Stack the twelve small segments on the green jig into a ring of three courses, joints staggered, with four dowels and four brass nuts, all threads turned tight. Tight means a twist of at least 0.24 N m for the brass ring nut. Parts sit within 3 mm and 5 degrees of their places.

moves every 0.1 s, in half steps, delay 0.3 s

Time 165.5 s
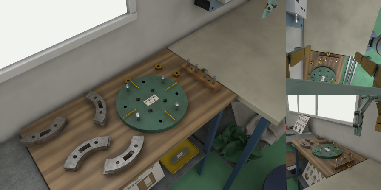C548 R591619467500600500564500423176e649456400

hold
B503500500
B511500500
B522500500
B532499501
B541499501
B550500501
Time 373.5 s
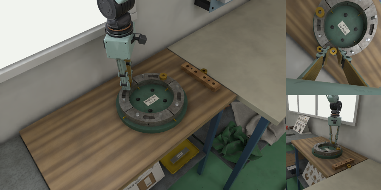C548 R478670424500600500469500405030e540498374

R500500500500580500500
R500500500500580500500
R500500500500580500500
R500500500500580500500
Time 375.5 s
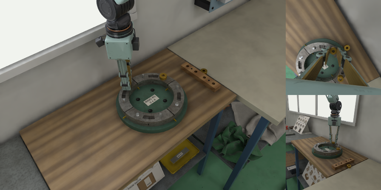C548 R478670424500600500523500597030e540498374

hold
hold
R500500500500500500510
R500500500500500500508
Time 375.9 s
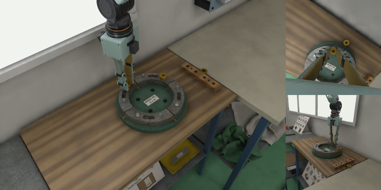C548 R478670424500600500547500588030e540498374

hold
hold
R500500500500494500500
R500500500500474500500
R500500500500452500500
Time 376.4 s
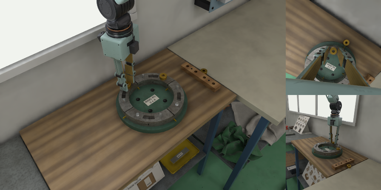C548 R478670424500600500547500588039e540498374

R500500500500434500500
R500500500500424500500
R500500500500420500500
R500500500500420500500
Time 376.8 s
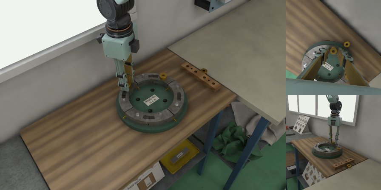C548 R478670424500600500523500597039e540498374

R500500500500420500500
R500500500500420500500
R500500500500420500500
R500500500500420500500
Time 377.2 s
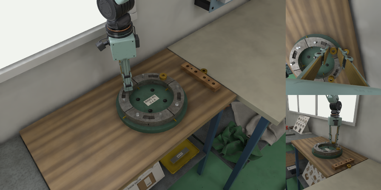C548 R478670424500600500463500593039e540498374

R500500500500422500500
R500500500500422500500
R500500500500420500500
R500500500500420500500
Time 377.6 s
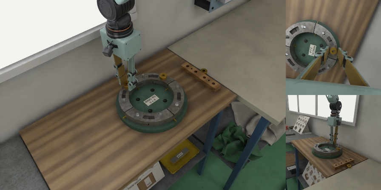C548 R478670424500600500416500555039e540498374

R500500500500420500500
R500500500500420500500
R500500500500420500500
R500500500500420500500
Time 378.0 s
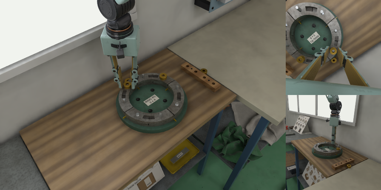C548 R478670424500600500400500497039e540498374

R500500500500420500500
R500500500500420500500
R500500500500420500500
R500500500502420499500
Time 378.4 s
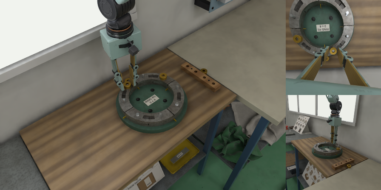C548 R478670424500600500420500440039e540498374

R500500500502422499500
R500500500500420500500
R500500500500420500500
R500500500500420500500
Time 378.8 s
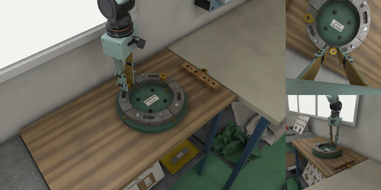C548 R478670424500600500469500405039e540498374

R500500500500420500500
R500500500500420500500
R500500500500422500500
R500500500500430500500
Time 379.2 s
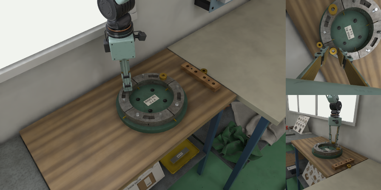C548 R478670424500600500529500404039e540498374

R500500500500442500500
R500500500500464500500
R500500500500486500500
hold
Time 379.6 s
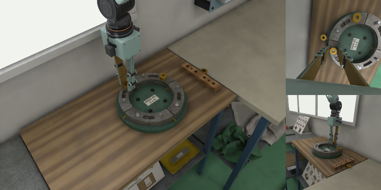C548 R478670424500600500576500435039e540498374

hold
R500500500500502500484
hold
hold
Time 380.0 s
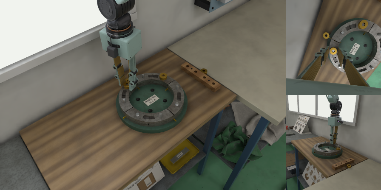C548 R478670424500600500583500444039e540498374

hold
hold
R500500500500518500500
R500500500500542500500
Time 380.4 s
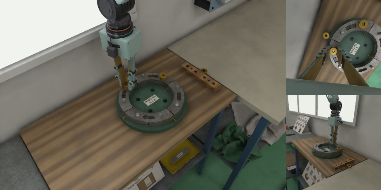C548 R478670424500600500582500443031e540498374

R500500500500562500500
R500500500500574500500
R500500500500578500500
R500500500500580500500
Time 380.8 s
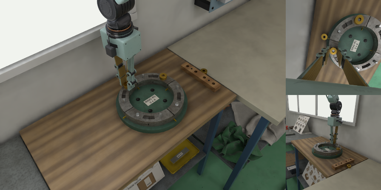C548 R478670424500600500563500423031e540498374

R500500500500580500500
R500500500500580500500
R500500500500580500500
R500500500500580500500
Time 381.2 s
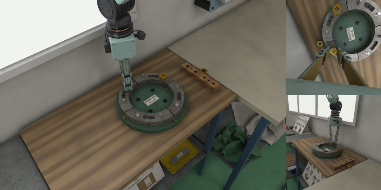C548 R478670424500600500508500400031e540498374

R500500500500580500500
R500500500500580500500
R500500500500580500500
R500500500500580500500
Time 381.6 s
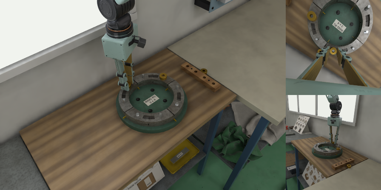C548 R478670424500600500449500414031e540498374

R500500500500580500500
R500500500500580500500
R500500500500580500500
R500500500500580500500
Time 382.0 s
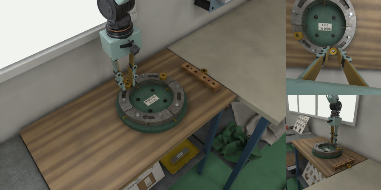C548 R478670424500600500409500459031e540498374

R500500500500580500500
R500500500500580500500
R500500500500580500500
R500500500500580500500
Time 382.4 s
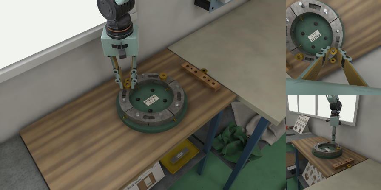C548 R478670424500600500402500519031e540498374

R500500500500580500500
R500500500500580500500
R500500500500580500500
R500500500500580500500
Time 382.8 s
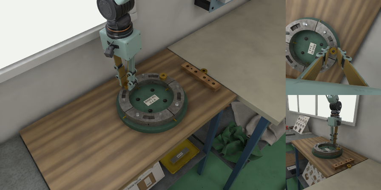C548 R478671424500600500431500572031e540498374

R500500500500580500500
R500500500500580500500
R500500500500580500500
R500500500500576500500
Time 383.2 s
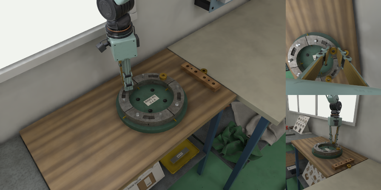C548 R478671424500600500484500599031e540498374

R500500500500566500500
R500502500501546502500
R500502500503522501500
hold
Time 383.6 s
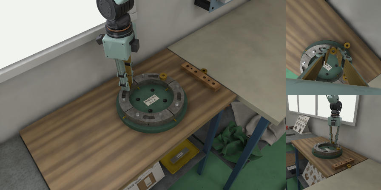C548 R478671424501600499538501593031e540499374

hold
R500500500500500500521
R500500500500500500500
hold
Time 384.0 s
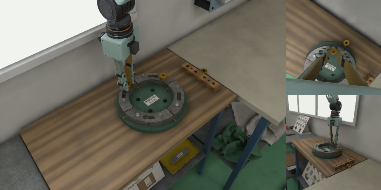C548 R478671424500600500547500588030e540498374

hold
hold
hold
R500498500
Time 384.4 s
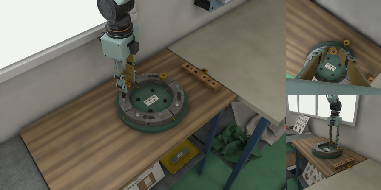C548 R478671424500600500547500588052e540498374

R500488500
R500474500500496500500
R499464503499480498500
R500464506499460496500
R499480511498438494500
R500494515498424494500
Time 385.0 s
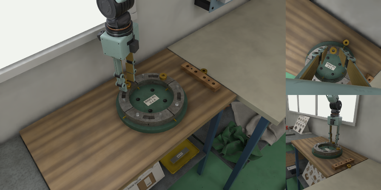C548 R478667424500600500544500590052e541496372

R498502515498418494500
R500502513500416494500
R498500515502416493500
R500500515505418494500
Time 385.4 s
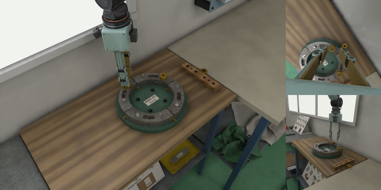C548 R478663426503600500496500600052e541497373

R500500515505418496500
R500498513505416496500
R498498515507416496500
R498500515508418498500
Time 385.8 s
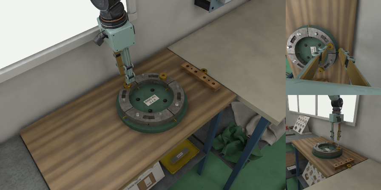C548 R478663429506600504438500578052e540497372

R498500515506420498500
R499500517506420498500
R499500517506426500500
R499500517507430502500
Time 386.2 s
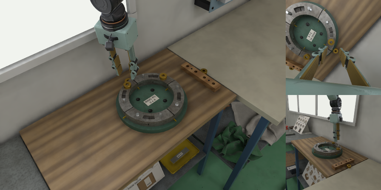C548 R477663433503599512403500526052e541495371

R498500521505434503500
R498502526505440503500
R498514528503450503500
R499540523501466502500
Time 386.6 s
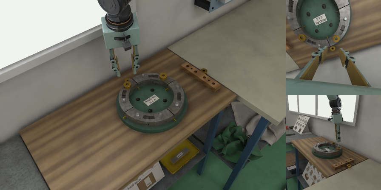C548 R477663436495599516405500470052e544493372

R498554515501480502500
R500552506
R501534502
R502522499
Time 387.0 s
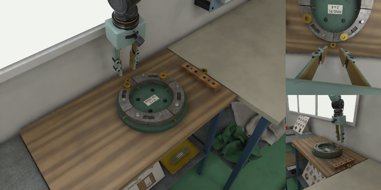C548 R477669442490598514420500441052e544498378

R500512500
R500504500
R500500500
hold
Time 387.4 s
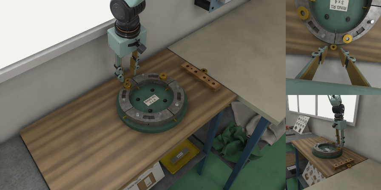C548 R477676442489598515421500439052e542501380

hold
R500510500
R500522500
R500530500
R500528500
R500522500
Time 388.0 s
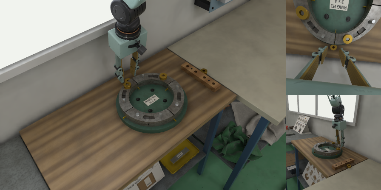C548 R477677442489598515421500439052e541503381

R500514500
hold
hold
hold
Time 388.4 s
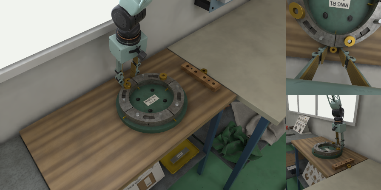C548 R477683442489598515421500439052e540506382

R500500500500498500460
R500500500500498500460
R500500500500500500460
R500500500500500500460
hold
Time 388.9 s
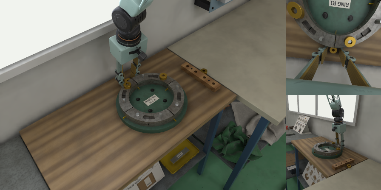C548 R477683442488598515421500439046e540506382

hold
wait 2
R500486500
R500468500
R502438499
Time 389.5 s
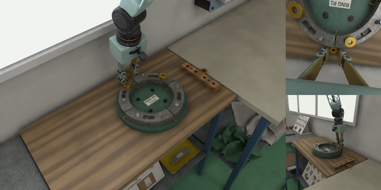C548 R477683442488598515421500439030e540506382

R501420497500496500500
R503420489499482498500
R506438477499464498500
R506470471497452499500
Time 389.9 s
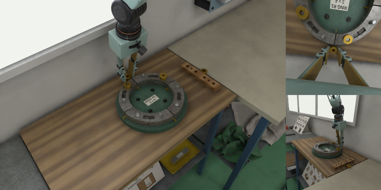C548 R477671442487598515422500438030e544498378

R508488466498446501500
R506500465498444501500
R508500464498442501500
R508500464497442499500
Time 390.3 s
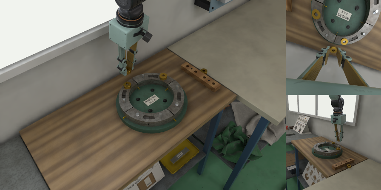C548 R478663436484598511446501416030e549491375

R508500464497442499500
R508500460497438499500
R508500460498436501500
R508502458496432501500
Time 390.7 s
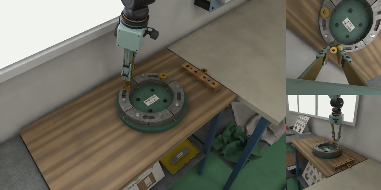C548 R480663428481598503487501401030e551489374

R509502455496428499500
R510502453497426499500
R512500450497420499500
R513500448497416499500
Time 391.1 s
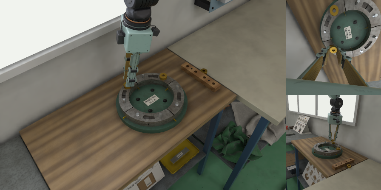C548 R482663419482598493538501407030e552488374

R513500446497414499500
R513500446499414498500
R513500448499414498500
R513502446499414498500
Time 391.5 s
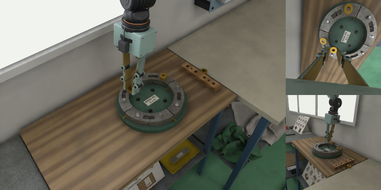C548 R484663408489598484585501447030e550488372

R511502448497414499500
R511500448499416498500
R512500452499422498500
R510504457499432498500
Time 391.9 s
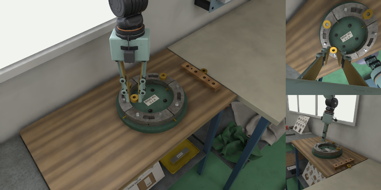C548 R487663396501598481600501510030e545488366

R506514471499452498500
R503520482499474498500
R502518493497488499500
R501512497
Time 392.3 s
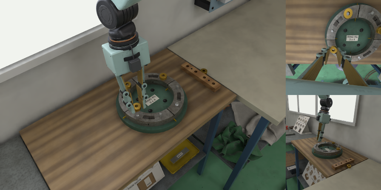C548 R489664387510598485582500557030e541488360

R500504500
hold
hold
hold
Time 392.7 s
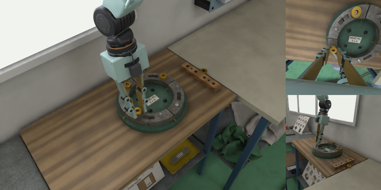C548 R489667386512598484579500561030e539490360

R500506500
R498510501
R498512501
R500508500
R500504500503500501500
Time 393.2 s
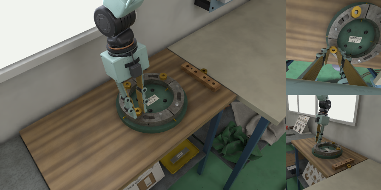C548 R489668386512598484579500561030e538491361

hold
hold
R500504500500516500500
R500504500500534500500
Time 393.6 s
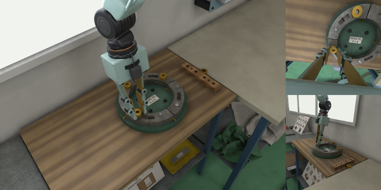C548 R489669386511598485579500561030e538491360

R500504500500548500500
R500504500499556498500
R500504500500560500500
R500502500500560500500
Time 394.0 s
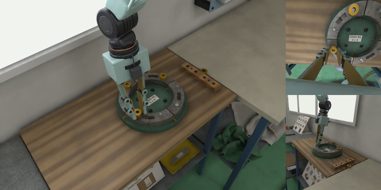C548 R489669386509598483588500547030e540490362

R500502500499560498500
R498502501499558498500
R498502501499558498500
R498502501499560498500
